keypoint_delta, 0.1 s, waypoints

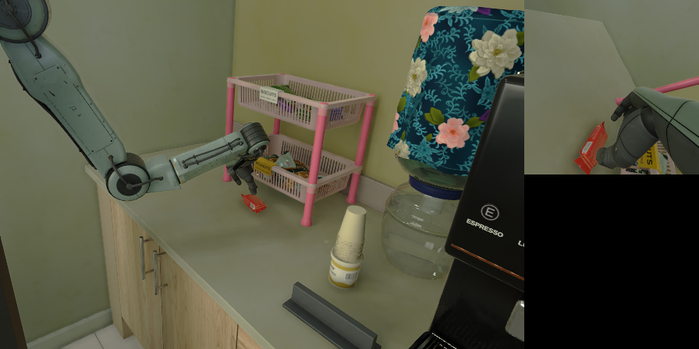R -12 540 1119, 33 91 26, -62 0 78, 40, tips 20 16 149, 19 98 150, 8 52 89, -13 48 80. Base. Camera 632, 3 40 91, 100 -8 0

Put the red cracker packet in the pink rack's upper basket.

R501499503494502497503502492t500500500i500499500m500500499r500500499 B500500499
